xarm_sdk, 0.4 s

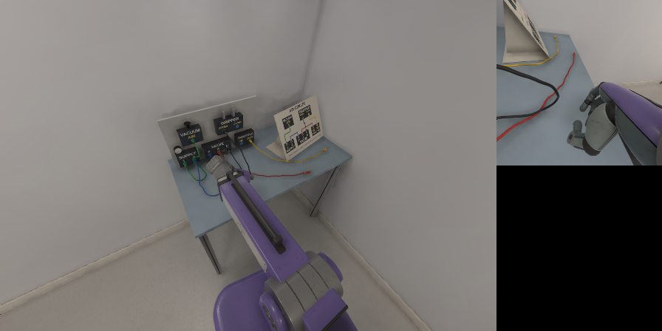R 573 -41 85, 41 -8 -91, -44 -89 -12, 5, tips 17 30 104, 18 66 105, 6 36 87, -8 31 78, -18 32 71. Base. Camera 31 142 775, 65 -26 -72, -37 -93 0
arm.set_servo_cartesian([573.0, -41.2, 84.7, -172.5, -23.8, -29.5])
arm.set_gripper_position(50)
arm.move_thumb(17.1, 30.4, 104.1)
arm.move_index(17.8, 65.6, 105.2)
arm.move_middle(6.5, 36.1, 86.5)
arm.move_ring(-8.4, 31.3, 78.5)
arm.move_little(-18.2, 32.0, 70.6)
base.move(0.0, 0.0, 0.0)

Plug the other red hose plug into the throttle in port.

arm.set_servo_cartesian([538.5, -132.1, 81.9, -174.3, -23.9, -47.7])
arm.set_gripper_position(48)
arm.move_thumb(16.4, 30.2, 104.5)
arm.move_index(17.4, 66.0, 104.8)
arm.move_middle(6.3, 35.8, 86.5)
arm.move_ring(-8.4, 31.2, 78.1)
arm.move_little(-18.1, 32.2, 71.2)
base.move(0.0, 0.1, 0.0)
